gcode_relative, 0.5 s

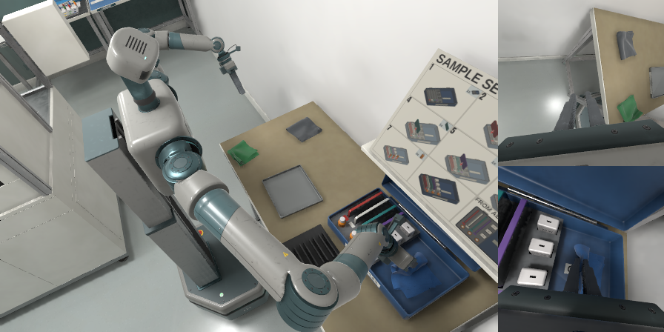R 600 -608 44, 52 -24 -82, 6 -95 31, 8. L 461 469 117, 14 -42 -90, 0 -90 43, 23. Base. Camera 135 -803 1078, 12 63 -77, 90 -40 -18

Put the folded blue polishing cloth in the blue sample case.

T1 G91 G1 X-0.1 Y3.1 Z-4.1 A0.0 B0.0 C0.0 S20.7
T2 G91 G1 X0.0 Y0.3 Z-0.1
